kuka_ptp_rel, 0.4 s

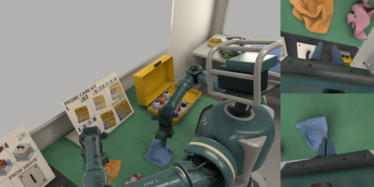R joints 89 25 -108 117 79 -72 93, 342 -50 858, 1 3 -100, 2 -100 -3, 5. L joints 103 64 -106 105 94 -83 -51, 445 324 955, 1 0 -100, -100 0 -1, 30. Torso joints 391. Base. Camera -57 705 1753, 49 -67 -56, -81 -59 0

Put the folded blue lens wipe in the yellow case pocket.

R: PTP_REL {A1 4.46, A2 -2.81, A3 4.59, A4 -0.17, A5 6.84, A6 -5.80, A7 -0.97}
R: GRIP(7.1)
